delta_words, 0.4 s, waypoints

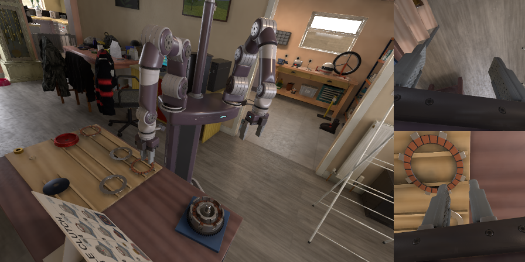R -145 566 645, 2 100 -1, 90 -3 -44, 30. L 325 427 739, 0 100 0, 89 0 46, 94. Base. Camera 665, 8 51 86, 99 -15 0

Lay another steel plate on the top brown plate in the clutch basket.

R left 119 down 35 away 90 cw 1 tipleft 1 L right 0 tipaway 0
